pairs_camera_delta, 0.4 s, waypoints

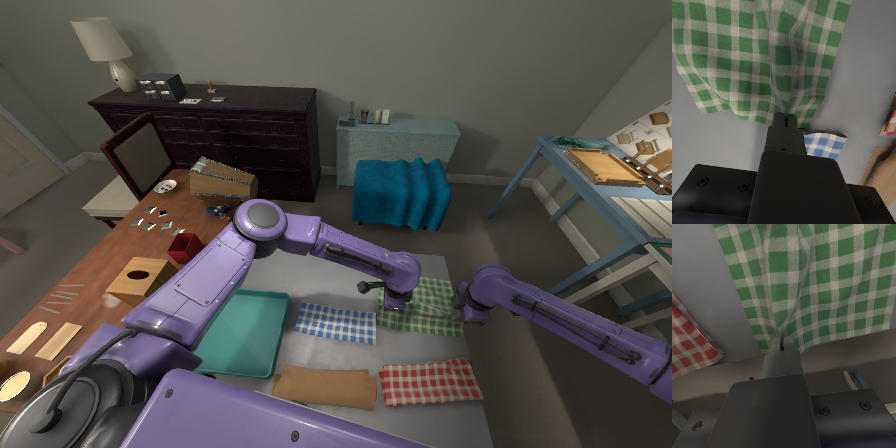R 359 273 663, 0 66 75, 15 -74 65, 2. L 158 249 683, 0 66 75, -15 74 -66, 2. Base. Camera 731, 0 -66 -75

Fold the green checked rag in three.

R: position x=+0 y=-55 z=-42 rotation rx=-0.1 ry=-0.3 rz=+0.2 grip=-2 | L: position x=-2 y=-54 z=-41 rotation rx=-0.2 ry=-0.1 rz=+0.0 grip=-2 | base forward=+0 left=+0 turn_left=+0.0
